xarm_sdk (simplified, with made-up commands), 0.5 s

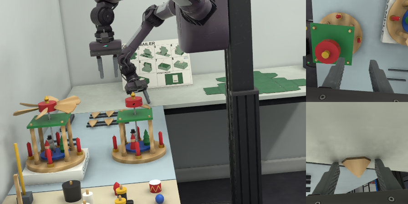R 319 -432 16, -29 58 -76, -90 -44 0, 58. L 421 266 323, 0 0 -100, 100 -1 0, 40. Base. Camera 290 1902 649, -1 -96 -26, -100 3 -9
right.set_servo_cartesian([319.3, -431.5, 16.3, -180.0, 40.1, -63.7])
right.set_gripper_position(447)
left.set_servo_cartesian([421.3, 266.4, 322.8, 179.9, -0.1, 89.4])
left.set_gripper_position(312)
base.move(0.0, 0.0, 0.0)

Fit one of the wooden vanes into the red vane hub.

right.set_servo_cartesian([319.0, -429.7, 14.7, -179.9, 40.1, -63.6])
right.set_gripper_position(277)
left.set_servo_cartesian([421.5, 266.3, 322.7, 179.9, -0.1, 89.4])
base.move(0.0, 0.1, 0.0)
